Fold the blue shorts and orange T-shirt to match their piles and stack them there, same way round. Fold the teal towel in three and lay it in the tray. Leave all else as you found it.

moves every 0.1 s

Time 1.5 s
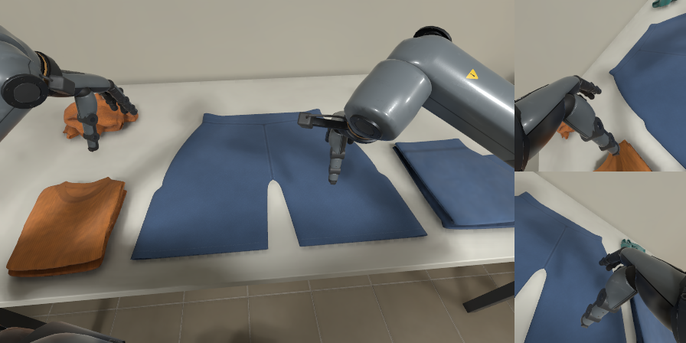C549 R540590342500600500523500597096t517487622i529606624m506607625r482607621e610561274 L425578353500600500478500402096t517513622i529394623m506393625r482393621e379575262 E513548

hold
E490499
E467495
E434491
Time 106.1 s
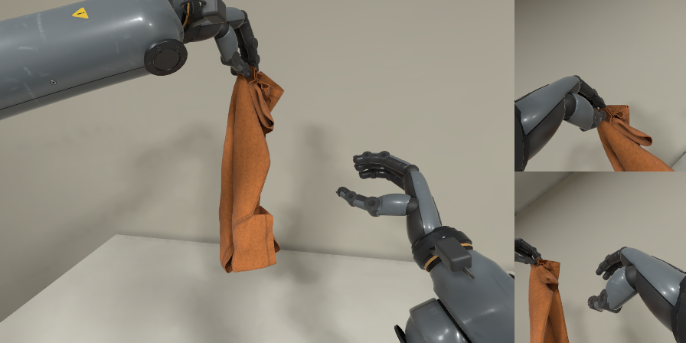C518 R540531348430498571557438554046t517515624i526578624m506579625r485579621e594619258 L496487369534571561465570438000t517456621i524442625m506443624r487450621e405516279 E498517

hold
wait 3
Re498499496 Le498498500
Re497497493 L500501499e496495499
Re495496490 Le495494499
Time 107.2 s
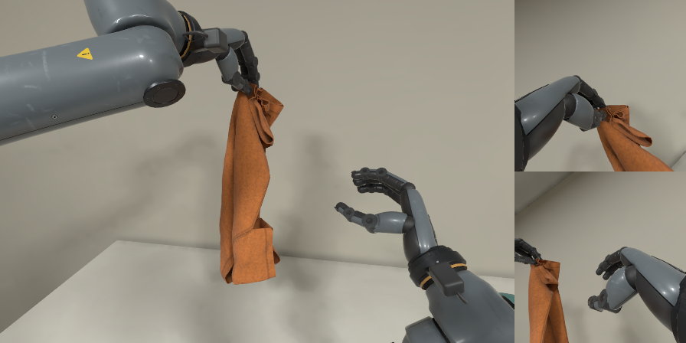C518 R540539348430498571557438554046t517515624i526578624m506579625r485579621e590624251 L496495369534571561465570438000t517456621i524442625m506443624r487450621e402519279 E498517

Re490490482 Le493488500
Re489489481 Le493488500
Re488488481 Le494487500
Re488487482 Le494487500
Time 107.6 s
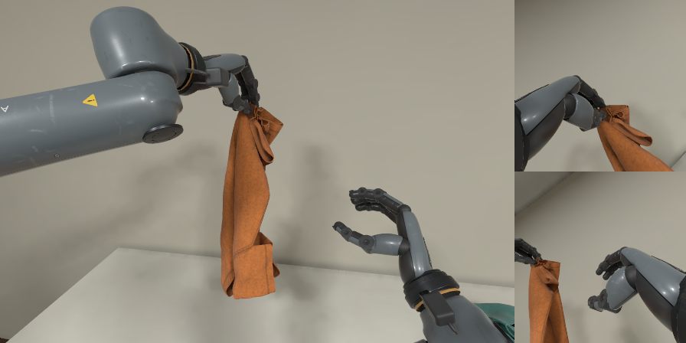C518 R540548348430498571557438554046t517515624i526578624m506579625r485579621e585628243 L496505369534571562465570438000t517456621i524442625m506443624r487450621e399522279 E498517

Re488487482 Le494488500
Re487486483 Le495488501
Re487486484 L500500500e495489501
Re488486486 Le496489501
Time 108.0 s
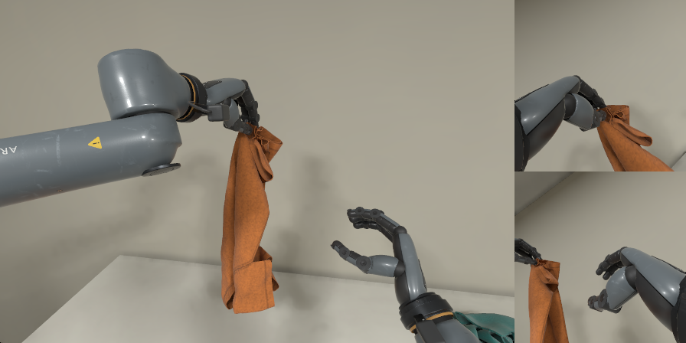C518 R540556348430498571557438554046t517515624i526578624m506579625r485579621e580630236 L496513369534571561465570438000t517456621i524442625m506443624r487450621e397525279 E498517

R500500500e490487488 Le496490501
Re491488490 Le497492501
Re492490491 L500499500e498493501
R500499500e494492493 Le498494500
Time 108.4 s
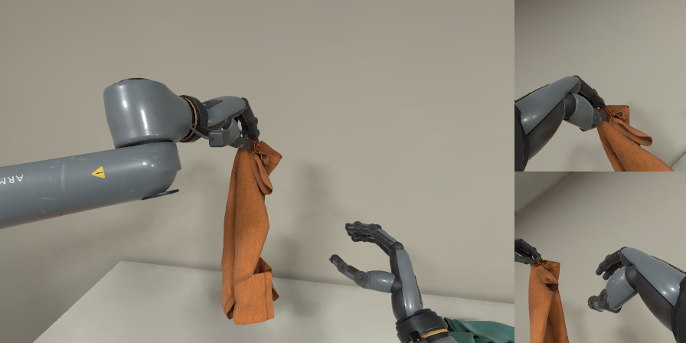C517 R540564348430498571557438554046t517515624i526578624m506579625r485579621e575633231 L496520369535571561465570438000t517456621i524442625m506443624r487450621e395529279 E498517

Re496494496
L500499499
hold
hold
hold
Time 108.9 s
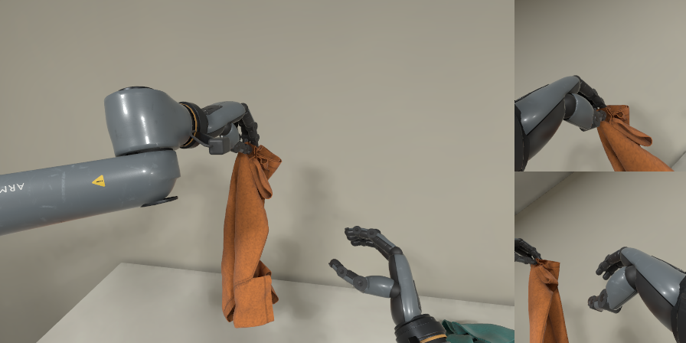C518 R540566348430498571557438554046t517515624i526578624m506579625r485579621e574633230 L496522369535571561465570438000t517456621i524442625m506443624r487450621e395530279 E498517

hold
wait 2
Re506497499
Re511495500
R501500500e513495501
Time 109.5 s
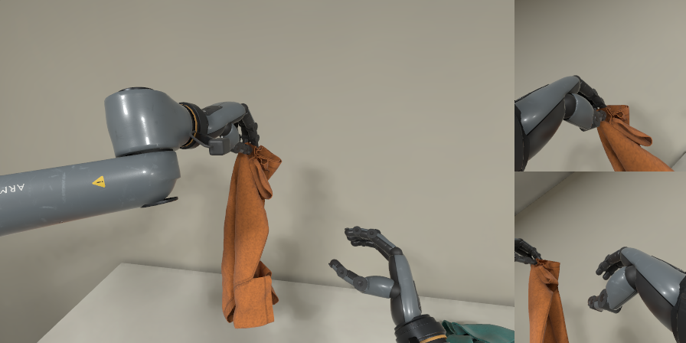C518 R540566348430498571557438554046t517515624i526578624m506579625r485579621e577632230 L496522369535571561465570438000t517456621i524442625m506443624r487450621e395530279 E498517

Re513496501
Re514495502
Re514495502
Re515494502
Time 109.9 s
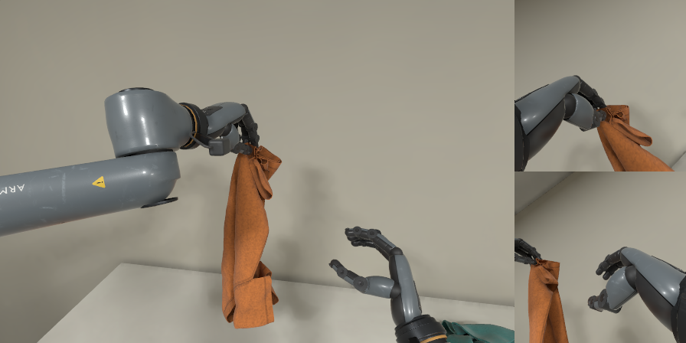C518 R540566348430498571557438554046t517515624i526578624m506579625r485579621e582630230 L496522369535571561465570438000t517456621i524442625m506443624r487450621e395530279 E498517

R498498500501500501500t500501500r500498500e513494503
R492493501502502503500t500506500i500498500m500498500
R486488502504503506500t500501500i500500501m500499500 L500500500
R481485502505504507500t500505500i500497500m500498500
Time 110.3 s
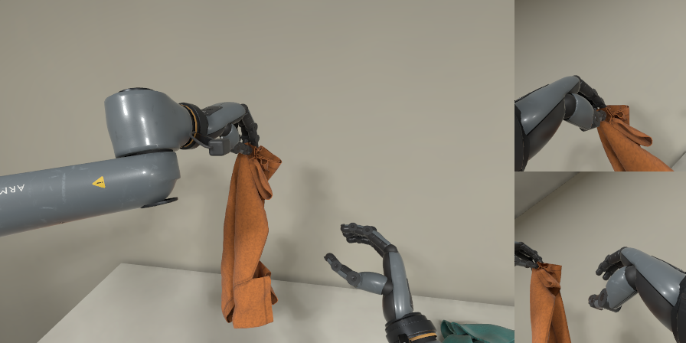C517 R537563349432492573561439551042t517519624i526577625m506577625r485577621e580631233 L496522369534571561465570438000t517456621i524442625m506443624r487450621e394530279 E498517

R479484502505504507500t500498500i500499500m500499500e462511514
R478484503506504508500e468507515
R479485503506505509500i500501500e476503517
R479487503506505509500m500501500e489500520
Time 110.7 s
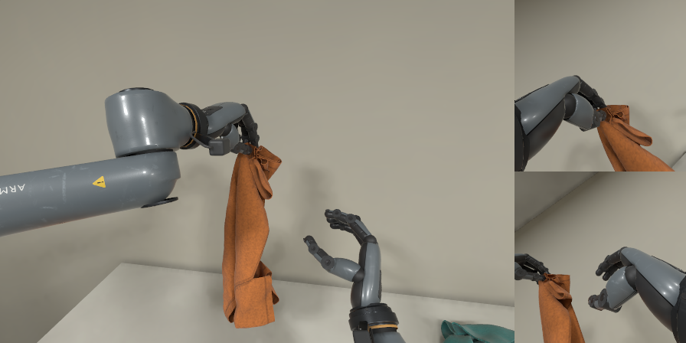C518 R528556350439478576572443541043t517517624i526576625m506577625r485577621e566634240 L496522369535571561465570438000t517456621i524442625m506443624r487450621e395530279 E498517

R478488503506504508500i500501500e498497524
R477490504505504507500e500496525
R478491505504503505500m500499500e499495526
R481493509503501503500m500499500e500494527
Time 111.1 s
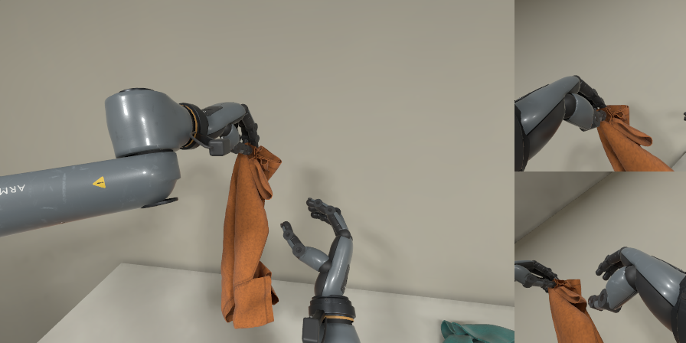C518 R519551352447466578580449532044t517517624i526577625m506577625r485577621e565633251 L496523369535571561465570438000t517456621i524442625m506443624r487450621e395530279 E498517

R483494514501500501500t500502500i500499500e502492527
R485495517t500501500e503490528
R488497515e504490524
R494498509e503494513
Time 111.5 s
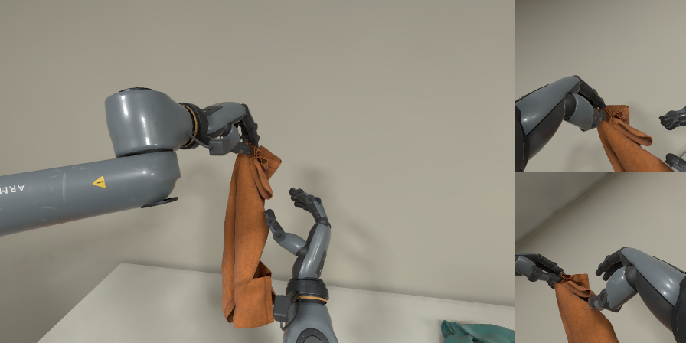C518 R512549358448464577580449531042t517518624i526576625m506576625r485577621e567629263 L496522369535571561465570438000t517456621i524442625m506443624r487450621e395530279 E498517

Re501498504
R500500499
hold
hold
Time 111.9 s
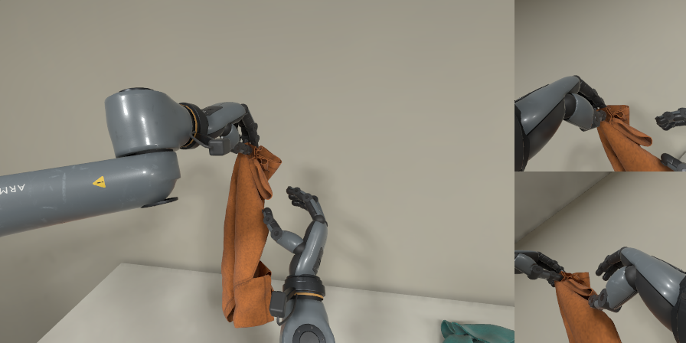C518 R511549359447465577580449531042t517518624i526576625m506576625r485577621e567628264 L496522369535571561465570438000t517456621i524442625m506443624r487450621e395530279 E498517

hold
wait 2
R499498502
R497497505t500501500r500499500
R495497507m500499500
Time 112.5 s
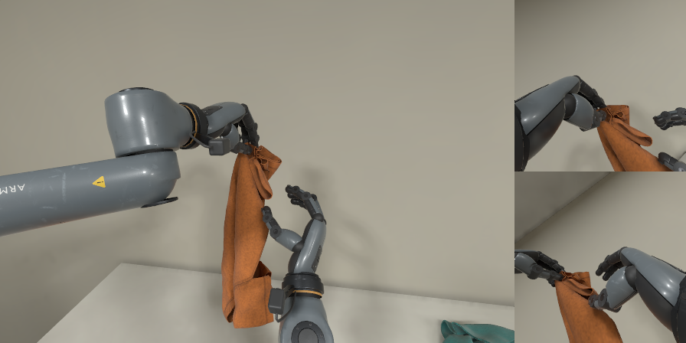C517 R511548360447464577580449531042t517518624i526576625m506576625r485577621e566628265 L496522369535571561465570438000t517456621i524442625m506443624r487450621e395530279 E498517

R495497507
R495496507
R495496507i500499500r500498500
R495496507m500499500r500499500e497495510
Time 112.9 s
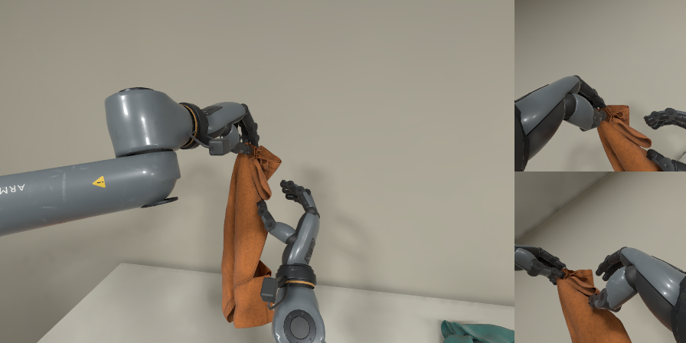C518 R509547364447464577580449531041t517518624i526576625m506576625r485576621e564626268 L496522369535571561465570438000t517456621i524442625m506443624r487450621e395530279 E498517

R495496507499500500500e500494511
R495497507e502493511
R496497506e503494510
hold
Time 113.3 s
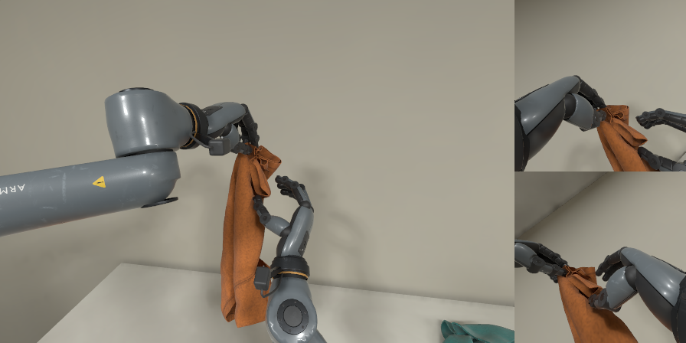C518 R507545367448465578580449531040t517518624i526575625m506575625r485575621e564624273 L496522369535571561465570438000t517456621i524442625m506443624r487450621e395530279 E498517

hold
hold
hold
hold
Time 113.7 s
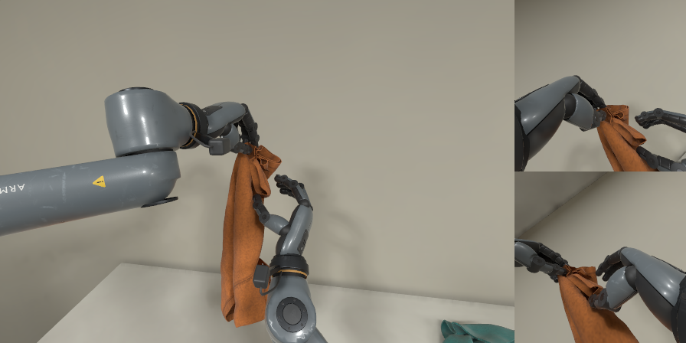C517 R506545367447465578580449532040t517518624i526575625m506575625r485575621e565624273 L496522369535571561465570438000t517456621i524442625m506443624r487450621e395530279 E498517

hold
hold
R499500500t500501500i500499500m500499500r500499500
R499500500501500499500t500503500i500498500r501494500
R499500500t501514498i499492499m500496499
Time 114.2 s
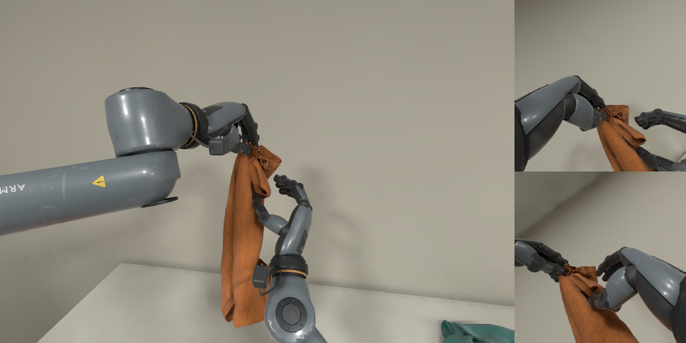C518 R506545367447465577580449531038t517519624i526574625m506574625r485573621e565623274 L496522369535571561465570438000t517456621i524442625m506443624r487450621e395530279 E498517

R499501499t500504500i500495500m500495500
Rt500507499i500496500m500497500r500497500
Rt501517495i499490498m500494499r500496500
Rt500501500i500497500m500496500r500498500
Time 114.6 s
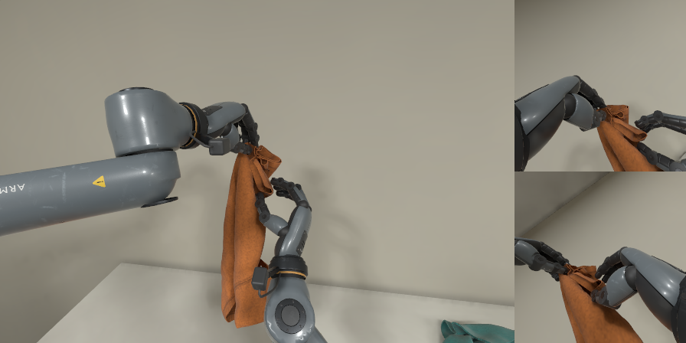C518 R506545367447465577580448531024t517528623i525568624m506570624r486568621e565623273 L496522369535571561465570438000t517456621i524442625m506443624r487450621e395530279 E498517

Rt500501500i500498500m500498500r500496500
R499500500t501506499i500495499m500497500r500495500
Rt501515495i499491497m500495498
Rt501516495i499490497m500494498r500497500
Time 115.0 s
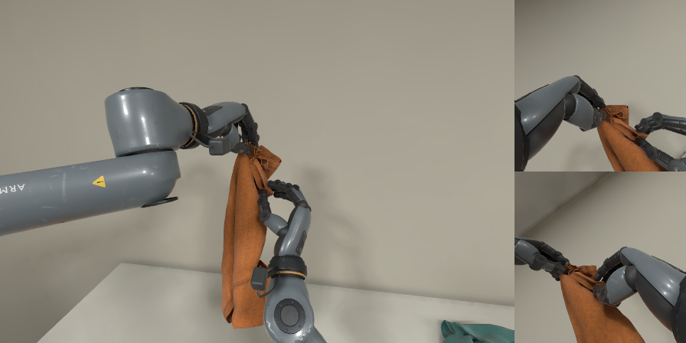C518 R506545367447465577580448531004t518540620i525559623m506564623r486562621e565623274 L496522369535571561465570438000t517456621i524442625m506443624r487450621e395530279 E498517

Rt501514494i499491497m500494498r500497500
Rt502514494i499490497m500495499
R499501500t503517492i499487496m500494499r500497500
Rt504518492i499486495m500495499r500497500
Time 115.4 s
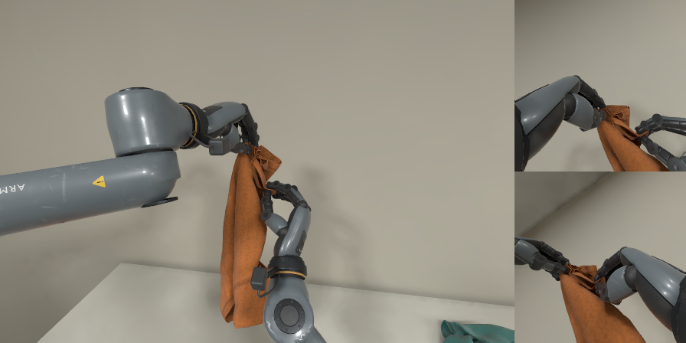C518 R506545367447465577580448531000t517545619i524557623m506559622r486559621e565623274 L496522369535571561465570438000t517456621i524442625m506443624r487450621e395530279 E498517

R499500499t504519491i499485494m500494498r500497500
R499500499t504520490i499484494m500493498r500497500
hold
R499501500i499483493m500492497r500498500
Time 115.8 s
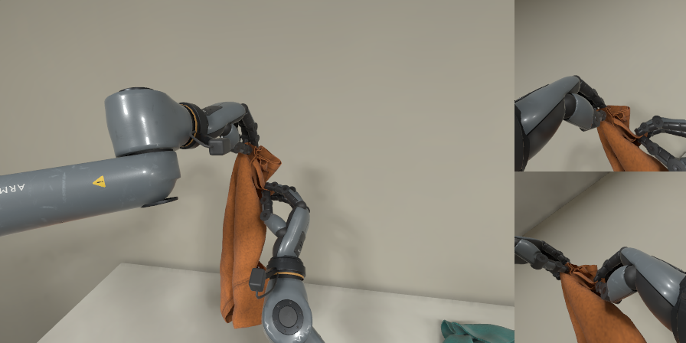C518 R505546367447465577580448531000t516546619i524556624m506557623r487555621e565623274 L496522369535571561465570438000t517456621i524442625m506443624r487450621e395530279 E498517

Rt505521489r500498500
Rt505522489m500492497
Ri499483493
Rr500499500
hold
Rt505523488i499482492m500491496r500499500
hold
Rr500499500
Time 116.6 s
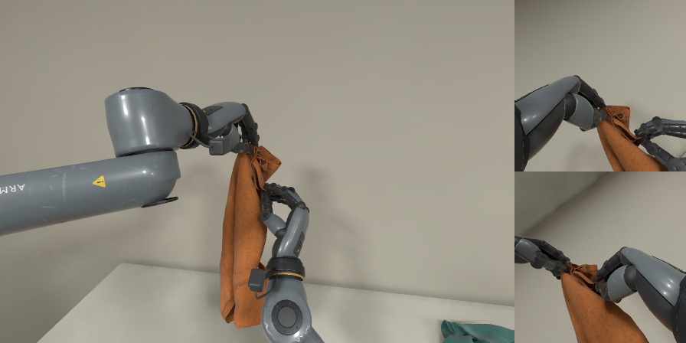C518 R505546367447465577580448531000t516546620i524555624m506557623r487552621e564623274 L496522369535571561465570438000t517456621i524442625m506443624r487450621e395530279 E498517

R501499499499500499500
R503497498496500497500 L499500500500501500500
R505495498493500495500 L498500500500503500500
R506493498491500493500 L498500499500504500500
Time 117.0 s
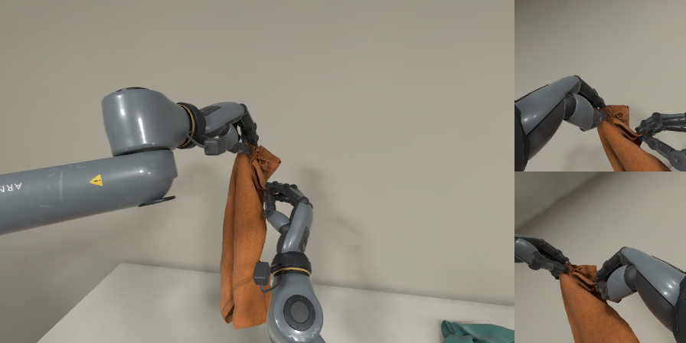C518 R506545366445474580577447535000t516546620i524554624m506557623r487552621e563624272 L496522369536571560463570439000t517456621i524442625m506443624r487450621e394530279 E498517

R506493498490501493500 L498500499500504500500
R506493498490501492500 L498500500500504500500
R506492499490500492500 L498501500500504500500
R506491499490500492500 L498501500501504500500
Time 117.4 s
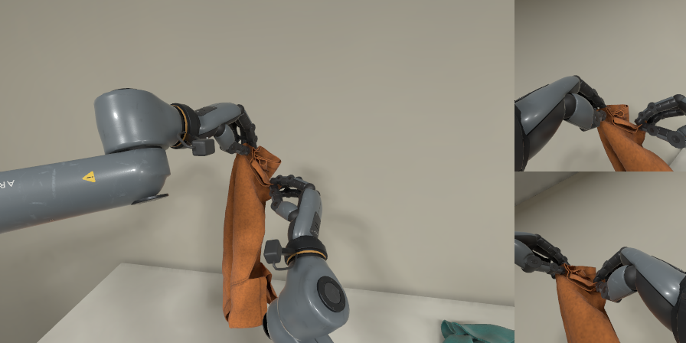C518 R509542366444493582571444543000t516547620i524554624m506557623r487552621e562624273 L495523369540571558460570441000t517456621i524442625m506443624r487450621e393530278 E498517

R506491498489500491500 L499501500500504500500
R505490498488500490500 L499501500500504500500
R504489499488500490500e511481522 L499501500500505500500
R504489499488500491500e508479523 L499501501500505500500
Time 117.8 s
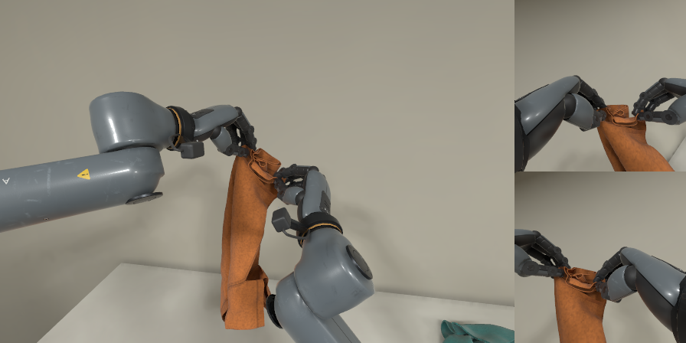C517 R511538366444515581562443553000t516547620i524554624m506557623r487552621e567618280 L495524369544571555456570444000t517456621i524442625m506443624r487450621e392531277 E498517

R503489500488501491500 L499501501501504499500
R503488500489501491500m500490496 L499503500500504500500
R503488499489500490500 L499504500500505500500
R503487499489500491500 L500504500500505500500
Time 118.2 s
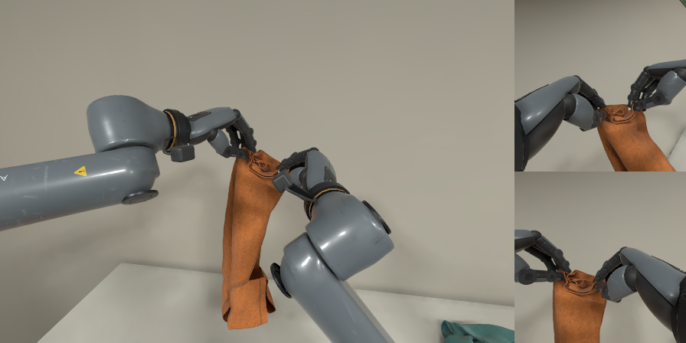C518 R513534365448536577555445563000t516547620i524554624m506557624r487552621e568609290 L494525370548571552452571448000t517456621i524442625m506443624r487450621e392530276 E498517

R503487499489500491500 L500506499500505500500
R502487500489500491500 L500505499500504500500
R501487500489500492500 L500506500500504500500
R501487500490500492500 L500505500500504500500
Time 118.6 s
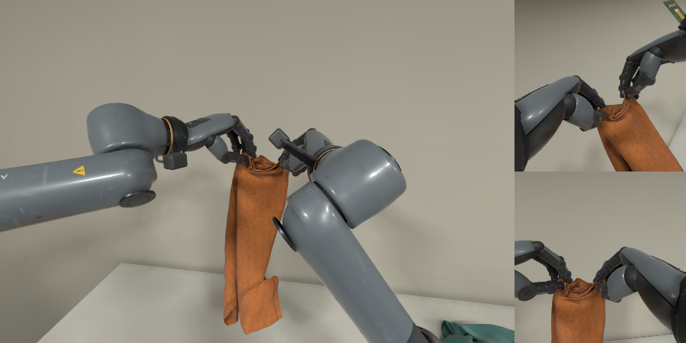C518 R514529365454555569548450572000t516547620i524554624m506557624r487552621e565597299 L495528369551571549449571451000t517456621i524442625m506443624r487450621e391530275 E498517

R501488500491500493500e497472515 L500505500500504500500
R502488500491500493500r500499500 L500506500500504500500
R501489500493500494500 L500505500500503500500
R500494500
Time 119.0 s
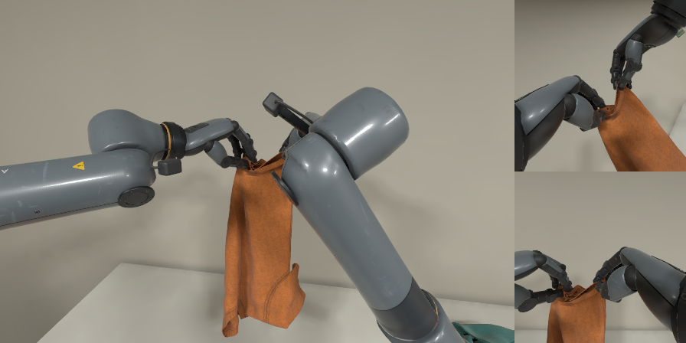C518 R514525365459567562544454577000t516547620i524554624m506557624r487551621e563586305 L495530369553571546447571454000t517456621i524442625m506443624r487450621e392528274 E498517

R500499500499500499500
hold
hold
hold
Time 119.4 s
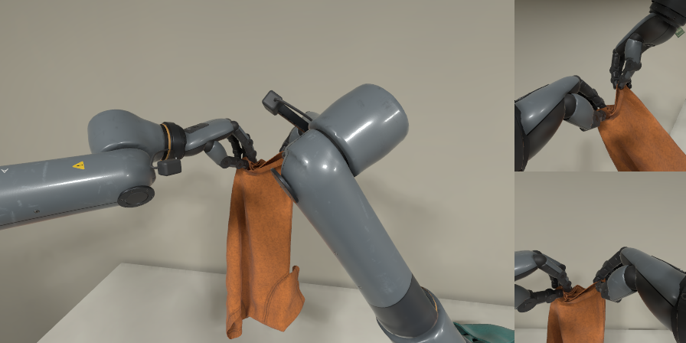C518 R514525365459567562543454578000t516547620i524554624m506557624r487551621e563585305 L495530370553571546447571454000t517456621i524442625m506443624r487450621e392528274 E498517

R500499499
hold
hold
hold
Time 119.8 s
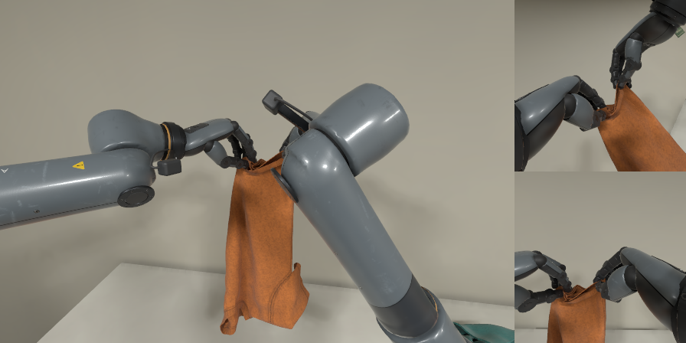C518 R514525365459567562543454578000t516547620i524554624m506557624r487551621e563585305 L495530370553571546447571454000t517456621i524442625m506443624r487450621e392528274 E498517

hold
hold
hold
hold
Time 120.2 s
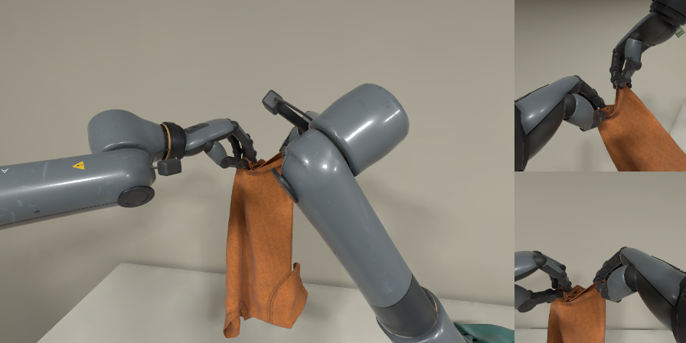C518 R514525365459567562543454578000t516547620i524554624m506557624r487551621e563585305 L495530370553571546447571453000t517456621i524442625m506443624r487450621e392528274 E498517

hold
hold
Lt504477488i498521491m500509496r500499500
Lt502489496i499513495m500504498r500496500
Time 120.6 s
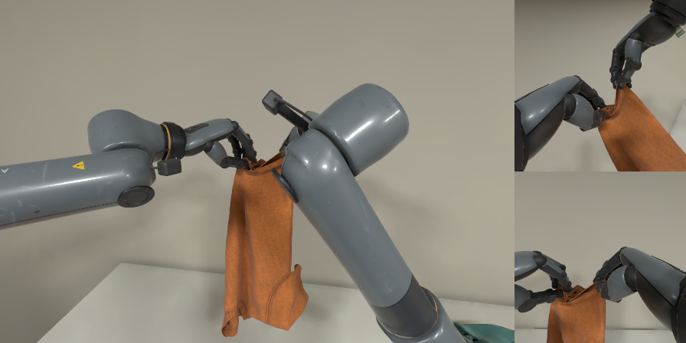C518 R514525365459567562543454578000t516547620i524554624m506557624r487551621e563585305 L495530370553571546447571453000t517456621i524442625m506443624r487449621e392528274 E498517

Lt500503501i500503498m500500499r499493500
Lt500509502i500500499m500498500r499493500
Lt500510502
Lt500508502
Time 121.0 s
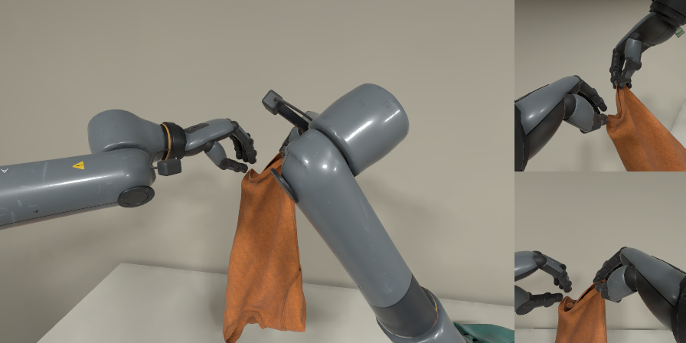C518 R514525365459567562543454578000t516547620i524554624m506557624r487551621e563585305 L495530370553571546447571454005t517463623i524442624m506442624r486442621e392528274 E498517

Lt500506501i500496501m500496501r500496500
Lt500503500i500497500
Lt500501500m500498500
hold
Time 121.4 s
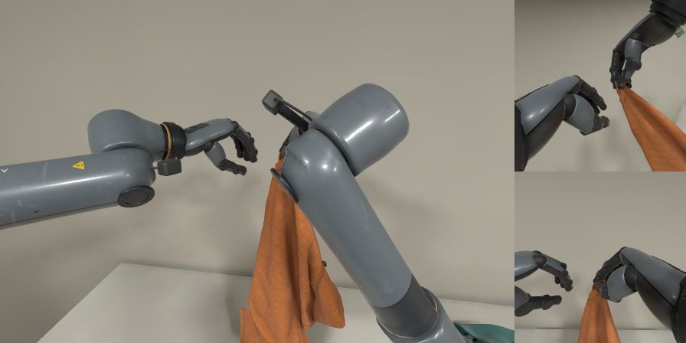C518 R514525365459567562543454578000t516547620i524554624m506557624r487551621e563585305 L495530370553571546447571454013t517469624i525439624m506439625r486438621e392528274 E498517

Lt500503500i500496500m500497500r500497500
hold
Lm500497500
Lr500499500
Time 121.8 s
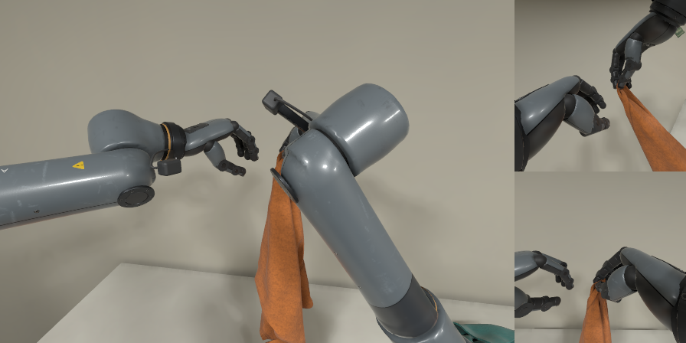C518 R514525365459567562543454578000t516547620i524554624m506557624r487551621e563585305 L495530370553571546447571454019t517471624i525435625m506435625r486435621e392528274 E498517

Lt500503500i500497500m500496500r500496500
Li500497500
Lt500503500
hold
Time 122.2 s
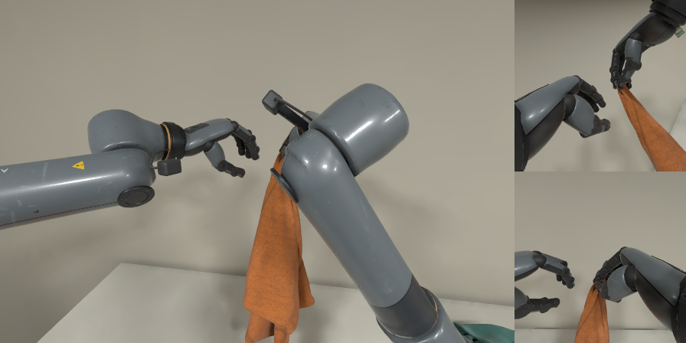C518 R514525365459567562543454578000t516547620i524554624m506557624r487551621e563585305 L495530370553571546447571454025t517474624i525432625m506432625r486432621e392528274 E498517

L495495498499499501500t500503500i500497500m500497500r500497500
L486486494497499503500t500503500e499483485
L481480490496499504500t500505500i500495500m500496500r500496500e497484483
L480480488496499505500m500497500r500497500e495493486
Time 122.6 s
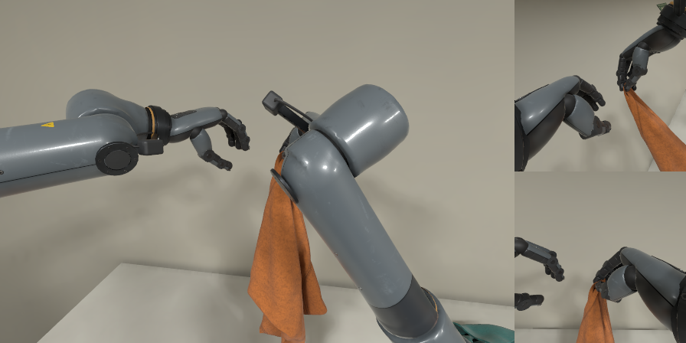C518 R514525365459567562543454578000t516547620i524554624m506557624r487551621e563585305 L489525367550574545445567450032t517477624i526429625m506429625r485429621e391523269 E498517

L480486489496499505500t500504500i500496500m500496500r500496500
L481493491497499504500t500503500
L482500492497499503500i500498500m500498500r500498500
L483505492498499502500
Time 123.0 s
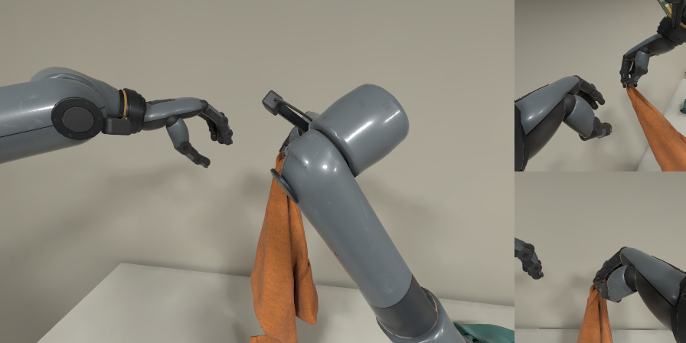C518 R514525365459567562543454578000t516547620i524554624m506557624r487551621e563585305 L479522363544579542442561446040t517481624i526425625m506425625r485425621e388524264 E498517

L483509491499499501500
L483513490
L483517491499499501500t500501500i500499500m500499500r500499500
L484523493499498501500
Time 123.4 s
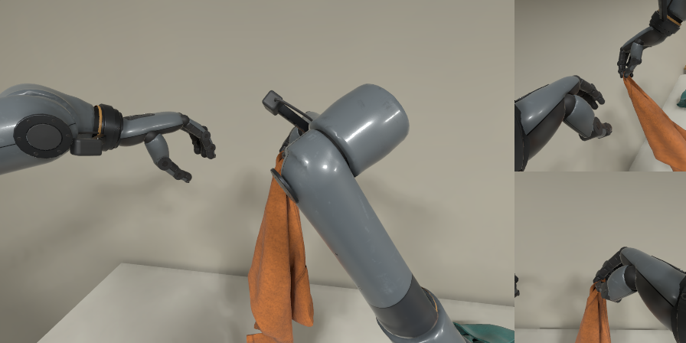C517 R514525365459567562543454578000t516547620i524554624m506557624r487551621e563585305 L473527359543580541442560445041t517482624i526424625m506424625r485424621e384527258 E498517

L486528493t500501500r500499500
L488533493499499501500t500501500
L489537494
L490541495499499501500
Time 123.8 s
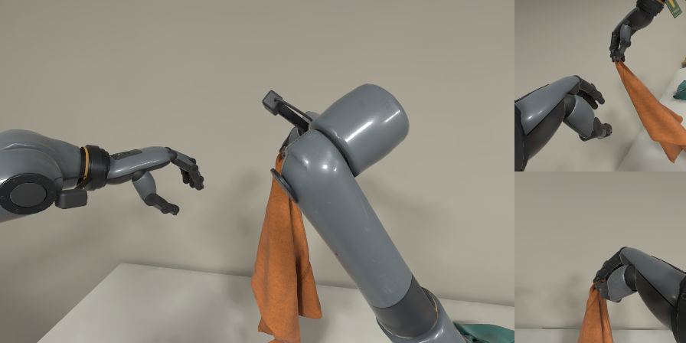C517 R514525365459567562543454578000t516547620i524554624m506557624r487551621e563585305 L466544356542581542443559443042t517483624i526424625m506424625r485424621e380531252 E498517

R500500500 L492544495t500501500i500499500m500499500r500499500
L494546496
L495547497499499500500e497505495
L496545498e497508499
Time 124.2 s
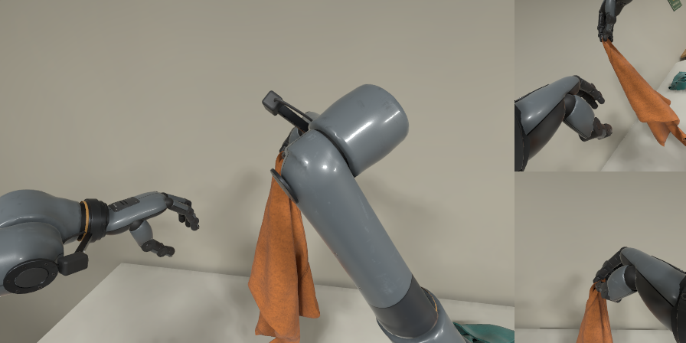C518 R514525365459567562543454578000t516547620i524554624m506557624r487551621e563585305 L463562355541582541443558442044t517483624i526423625m506423625r485423621e378534248 E498517

L499537498500499501500
L500522498
L501507499
hold
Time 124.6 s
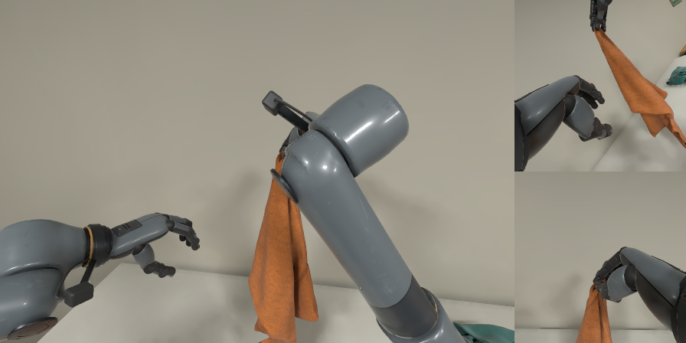C518 R514525365459567562543454578000t516547620i524554624m506557624r487551621e563585305 L463573354540582541443557441044t517483624i526423625m506423625r485423621e377538249 E498517

hold
hold
hold
L499499500
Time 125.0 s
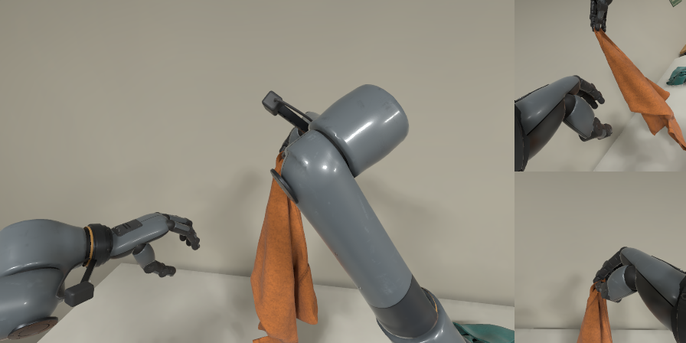C518 R514525365459567562543454578000t516547620i524554624m506557624r487551621e563585305 L463573354540582541443557441044t517483624i526423625m506423625r485423621e377538249 E498517

hold
hold
hold
hold
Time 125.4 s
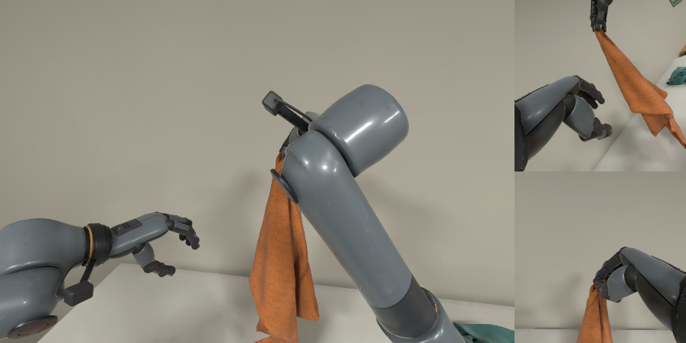C518 R514525365459567562543454578000t516547620i524554624m506557624r487551621e563585305 L463572354540582541443557441044t517483624i526423625m506423625r485423621e376538249 E498517

E498513
E495536
E493557
E492562
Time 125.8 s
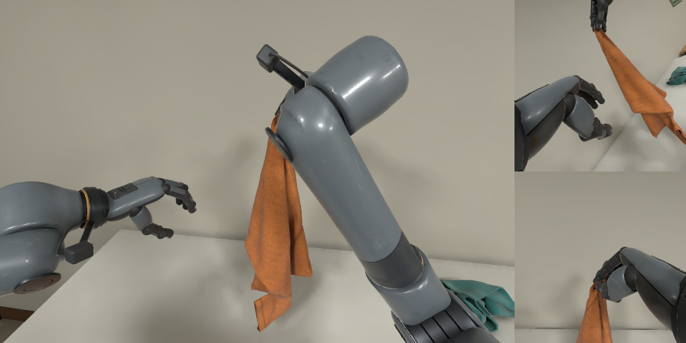C527 R511521366458567561542454578000t516547620i524554624m506557624r487551621e561582307 L460569354539582542444557440044t517483624i526423625m506423625r485423621e376534247 E497526

E494545
hold
hold
hold
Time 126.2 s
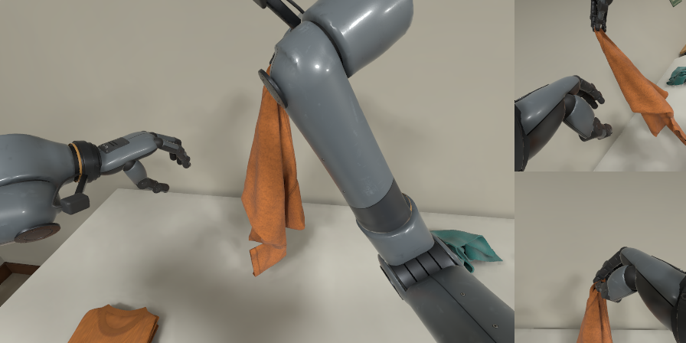C533 R509519367457567561540454579000t516547620i524554624m506557624r487551621e560579309 L458566354538582543445557439044t517483624i526423625m506423625r485423621e376532246 E496533

hold
hold
hold
hold
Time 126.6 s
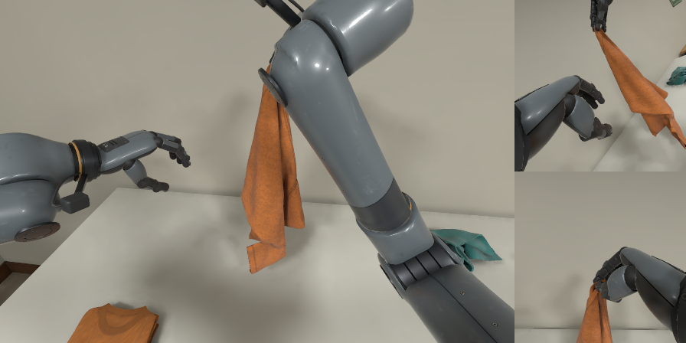C533 R509519367457567561540454579000t516547620i524554624m506557624r487551621e560579309 L458566355538582543445557439044t517483624i526423625m506423625r485423621e376532246 E496533

hold
R501499500501497499500 L500501499498500498500
R502498500503494498500 L499502499497500495500
R503498500503493497500 L499503499497500495500
